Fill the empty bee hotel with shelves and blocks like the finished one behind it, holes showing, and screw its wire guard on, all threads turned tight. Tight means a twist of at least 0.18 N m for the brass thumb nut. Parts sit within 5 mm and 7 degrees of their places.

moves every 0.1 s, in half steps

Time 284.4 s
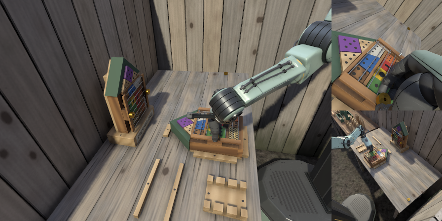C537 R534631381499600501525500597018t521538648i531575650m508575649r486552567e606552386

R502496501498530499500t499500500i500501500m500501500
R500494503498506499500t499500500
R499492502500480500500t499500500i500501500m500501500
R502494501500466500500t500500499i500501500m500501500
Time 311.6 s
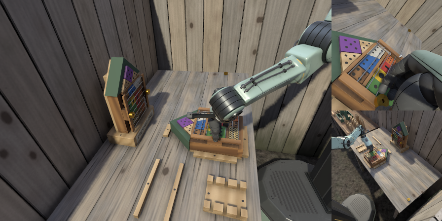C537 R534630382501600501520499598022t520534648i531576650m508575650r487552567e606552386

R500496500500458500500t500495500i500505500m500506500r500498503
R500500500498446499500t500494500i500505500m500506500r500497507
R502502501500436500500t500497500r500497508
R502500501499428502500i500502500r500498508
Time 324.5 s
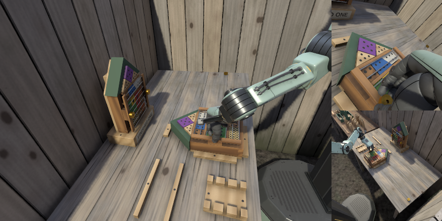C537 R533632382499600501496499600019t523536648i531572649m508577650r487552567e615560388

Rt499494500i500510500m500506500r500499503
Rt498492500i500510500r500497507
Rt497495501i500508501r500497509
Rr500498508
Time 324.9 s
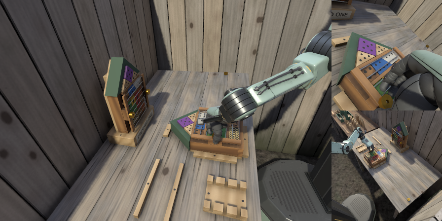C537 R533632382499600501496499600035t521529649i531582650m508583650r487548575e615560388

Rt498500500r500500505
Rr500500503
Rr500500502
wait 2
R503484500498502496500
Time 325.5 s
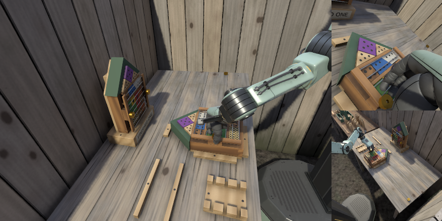C537 R533632382499600501496499600035t520529648i531583650m508583650r487548579e615560388

R508470503t500499500i500501500m500501500
R510470520498498499500
R516480542500494500500
R526488569500488500500
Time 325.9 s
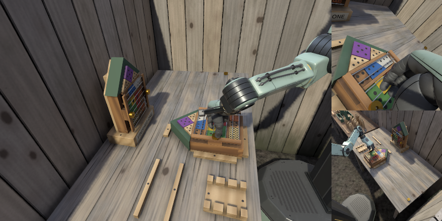C537 R535627385501600500496500600036t519528649i531583650m508584650r487548579e619564392

R533496590500486500500
R537502605500484500500
R539504611500482500500
R541508615500482500500
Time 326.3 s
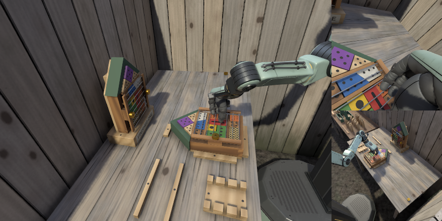C537 R543626408501600499483501598036t519528649i531584650m508584650r487548579e633575405

R541510615502482501500
R542508614503482500500
R541508613503482500500
R540510614502482501500
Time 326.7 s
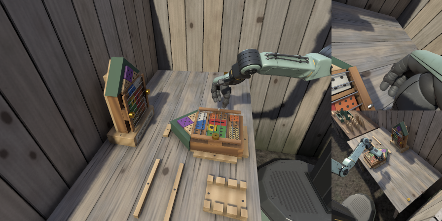C537 R551627434501600499469501595036t519528649i531584650m508584650r487548579e649581415

R540510614500482500500
R540508614500482500500
R540510614502482501500
R540510614502482501500
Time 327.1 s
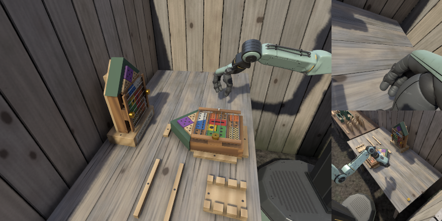C537 R560630459501600499455502589036t519528649i531584650m508584650r487548579e661584420

R541510615502482501500
R541508615502482501500
R540508614502482501500
R540510614502482501500
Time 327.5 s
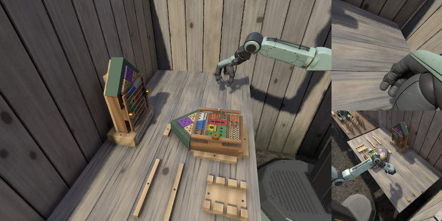C537 R569631484501600498443502582037t519528649i531584650m508584650r487548579e664584423

R538510616502482501500
R538508616501482498500
R540508614501482498500
R540508614502482501500
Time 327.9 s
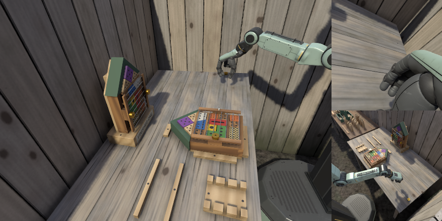C537 R577633510502600498432502573037t519528649i531584650m508584650r487548579e661583431

R540510614502482501500
R540510614500482500500
R541512613501484498500
R539520609503484500500
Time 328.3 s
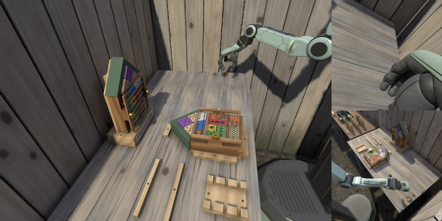C537 R585636535502600498422502563037t519528649i531584650m508584650r487548579e656578448

R536526602502484501500
R532534584500486500500
R524544565501490498500
R514546538503494500500
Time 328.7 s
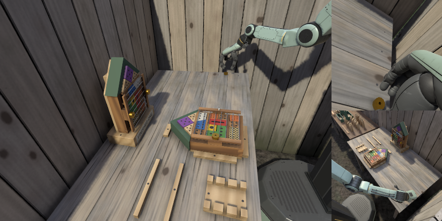C537 R592644555502600498416503554037t519528649i531584650m508584650r487548579e653570466

R505538514
R502524501
hold
R498500499
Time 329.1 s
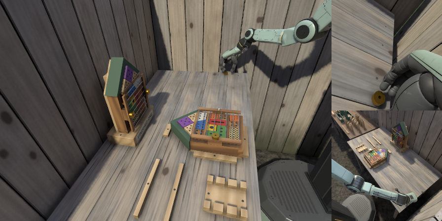C537 R593649557501600499416502554037t519528649i531584650m508584650r487548579e653568469

hold
hold
R496498499
R490496500500498500500
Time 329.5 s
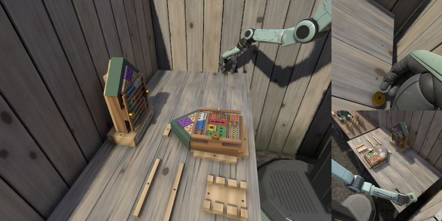C537 R593649557501600499416502554037t519528649i531584650m508584650r487548579e653568469

R489498502502498501500
R489500502
R492504501
R494506501
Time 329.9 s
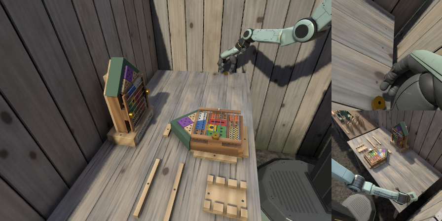C537 R590649557501600500415501553037t519528649i531584650m508584650r487548579e651567470

R498512499
R501520498
R501522498
R500518500
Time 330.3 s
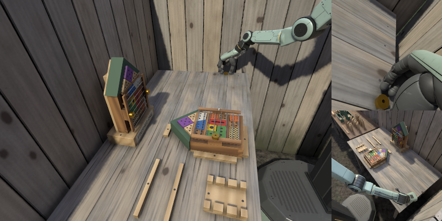C537 R590653557501600500415501553037t519528649i531584650m508584650r487548579e651566471

R500510500
R500504500
hold
Ri500499500m501499500
Rt500504500i500495500m500495500
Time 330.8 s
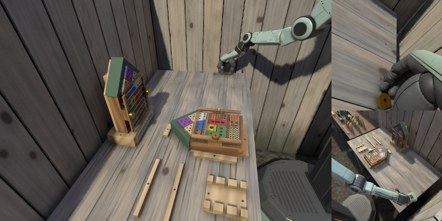C537 R590654557501600500415501553036t519528649i531584650m508584650r487548579e650566472

Rt500508500i500492500m500492500
Rt500510500i500489500m500490500
R501502498500498500500t500509500i500494500m500494500
Rt500499500m500498500
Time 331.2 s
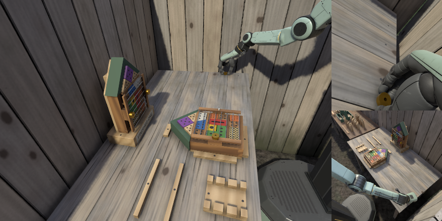C537 R590654557500600500415500553021t520535649i531575651m508576651r487548579e651566472

R501502498500500500500t500504498i499498499m500497498r500500499
Rt501510497i499495498m500494497r500500497
Rt501515496i499493498m500493497r500500496
hold
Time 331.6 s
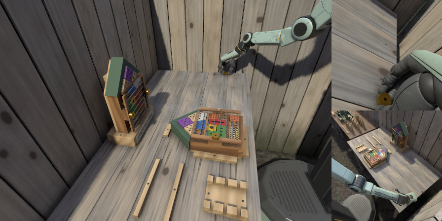C537 R590654557500600500415500553019t520536648i531575650m508575650r487548577e651566472

Rt501515496i499492498m499492497r500500497
Rr500500497
Rt501514496r500500497
Rr500501497
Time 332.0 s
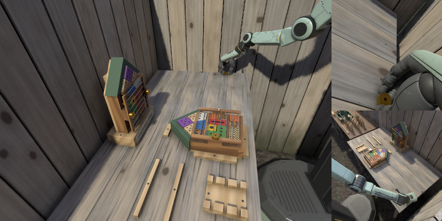C537 R590654557500600500415500553019t520536648i531574650m508574650r487548573e651566472

R498490499r500501497
R498472499
R491452488500496500500r500501497
R480436473500494500500
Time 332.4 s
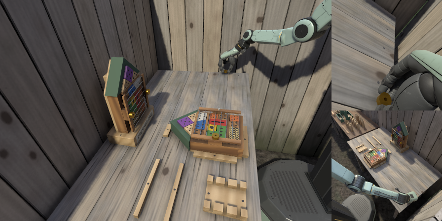C537 R589649556500600500414500552019t520536648i531574650m508574650r487549570e652568469

R465430449500488500500
R452436424500480500500r500502499
R442448407498472499500
R438460399497468500500
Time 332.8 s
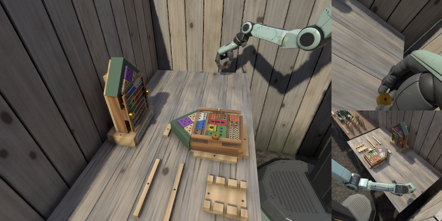C537 R580635541501600501408500539019t520536648i531574650m508574650r487552568e652574458

R440470393497464500500
R442476390497460500500
R446482388497456500500
R448486386497452500500
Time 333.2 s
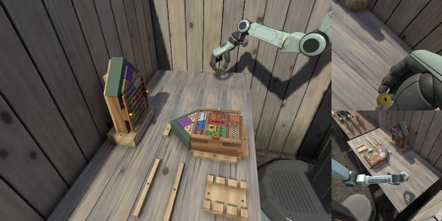C537 R568629517501600501401501511019t520536648i531574650m508574650r487552568e650577450

R450490386497448500500
R455490387499444502500
R460492390499444502500
R464494394497444500500
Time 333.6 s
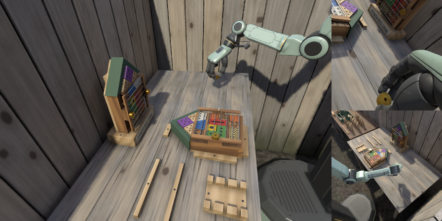C537 R559627492500600501404501471019t520536648i531574650m508574650r487552568e647577445

R469494397497444500500
R471496401497444500500
R475496404497444500500
R478496406497442500500
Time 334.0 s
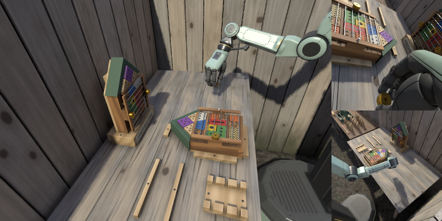C537 R553626470500600501425501434019t520536648i531574650m508574650r487552568e641576443

R483496410497442500500
R483496412497444500500
R485498414498444499500
R488498416498444499500
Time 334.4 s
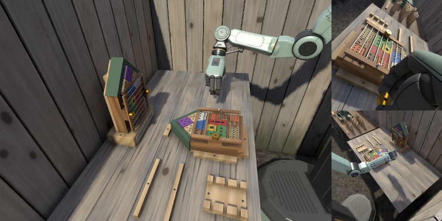C537 R550626451500600501459501409019t520536648i531574650m508574650r487552568e633573440

R490500420497444500500
R491500421497444500500
R494500428498450499500
R495502439498458499500
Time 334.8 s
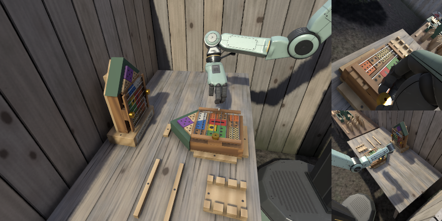C537 R548626434500600501499501400019t520536648i531574650m508574650r487552568e624570436

R496506455498468499500
R498510473499478502500
R500510487
R501504496498498499500t500514496m500493498
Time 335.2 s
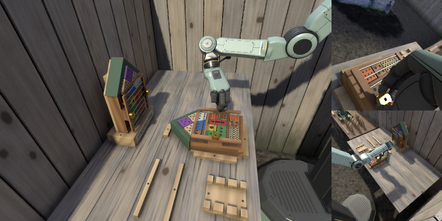C537 R548628427500600500517500401019t520536648i531574650m508574650r487552568e620568433

hold
R500498500500500500500
hold
R500500500
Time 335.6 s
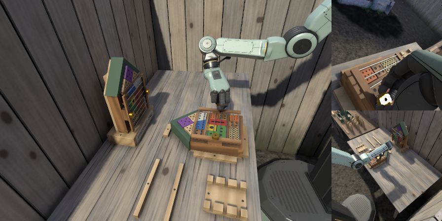C537 R548628427501600500517500401019t519537648i531574650m508575650r487552568e620568433

R498500503
hold
R499502502
R502504501
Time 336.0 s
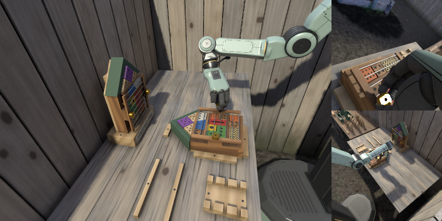C537 R548628427500600500517500401019t519537648i531574650m508575650r487552568e620567433

R500506500
R500508500
R500508500
R500508500
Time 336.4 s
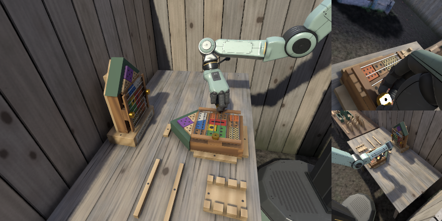C537 R548630427501600500517500401019t519537648i531574650m508575650r487552568e619567434

R500508500
hold
hold
R498500499500506500500
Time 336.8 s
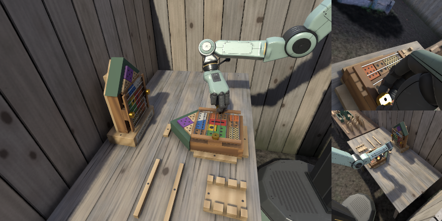C537 R548631427501600500517500401019t519536648i531574650m508575650r487552568e619567434

R500500497502538501500
R500500497502572504500t502513497i499494498m500493497
R501500498500588503500t502512497
R501500498499590502500
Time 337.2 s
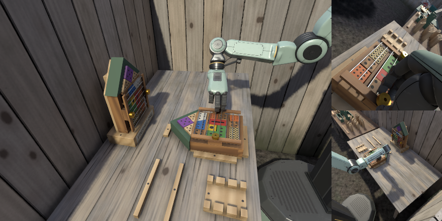C537 R548631427500600501481501402019t519536648i531573650m508574650r487552568e633575431

R500500497499586502500
R500500497499582502500
R501500498502578501500
R501500498502574501500
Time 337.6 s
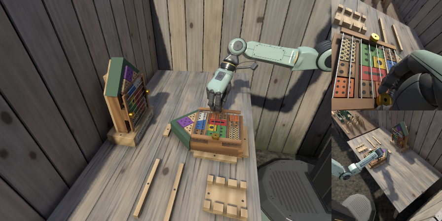C537 R548631427500600500421500438019t519536648i531573650m508574650r487552568e651582425

R500500497500568503500
R498500499500564503500
R500500500499560502500
R500500500500558500500
